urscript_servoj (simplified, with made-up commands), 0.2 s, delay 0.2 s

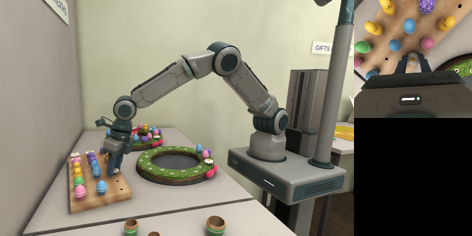R joints -13 48 -23 80 14 45 27, 704 -44 43, 18 -13 -97, -61 -79 0, 33. Torso joints 464. Base. Camera 753 641 358, -37 -91 -19, -93 37 3
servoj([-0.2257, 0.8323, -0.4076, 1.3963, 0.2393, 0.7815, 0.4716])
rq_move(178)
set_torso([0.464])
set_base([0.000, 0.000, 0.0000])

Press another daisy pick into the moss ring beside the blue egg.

servoj([-0.2290, 0.8073, -0.4147, 1.3898, 0.2309, 0.8126, 0.4735])
rq_move(208)
